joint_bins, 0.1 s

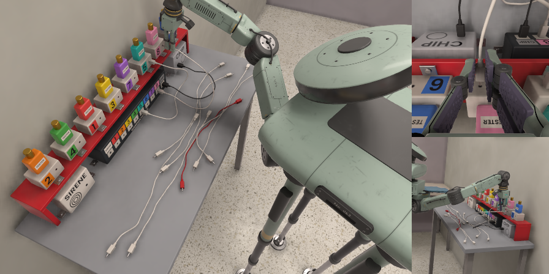R joints 40 112 -72 64 103 -106 6, 832 -33 168, 14 7 -99, -41 91 0, 13. Torso joints 601. Base. Camera -11 538 894, 45 -40 -80, -67 -74 0

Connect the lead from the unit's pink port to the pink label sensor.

128 128 128 128 127 129 128 0 128 128 128 128
